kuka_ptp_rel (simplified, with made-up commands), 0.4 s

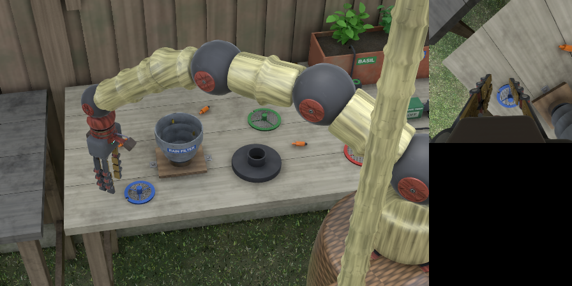R joints -29 67 19 44 0 51 -6, 717 384 55, 0 -1 -100, 58 -81 0, 43. Torso joints 420. Camera -471 724 1316, 64 -36 -68, -49 -87 -1

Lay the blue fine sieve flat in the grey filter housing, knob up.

PTP_REL {A1 2.13, A2 -8.87, A3 6.41, A4 9.99, A5 0.03, A6 -7.63, A7 -2.15}
